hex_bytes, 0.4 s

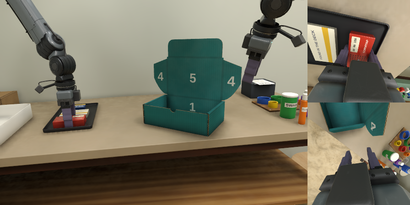R 289 128 715, -11 94 31, 53 -21 82, 50. L -324 298 834, 0 100 -1, 14 -1 -99, 58. Base. Camera 317, -1 28 96, 100 4 0

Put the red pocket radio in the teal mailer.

80080080080080080079286880D65A8028007C7716800800800
